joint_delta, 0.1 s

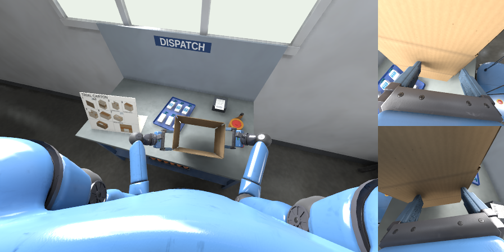R joints 19 1 102 57 -97 67, 479 -159 198, 26 79 -56, 90 1 44, 94. L joints 19 -8 107 57 -93 67, 435 141 180, 31 -78 -55, -90 -5 -44, 94. Torso joints 749. Base. Camera 100 8 901, 53 6 -85, 11 -99 0

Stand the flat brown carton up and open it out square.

R483547452481449594500 L467550474474436607499 B500500500
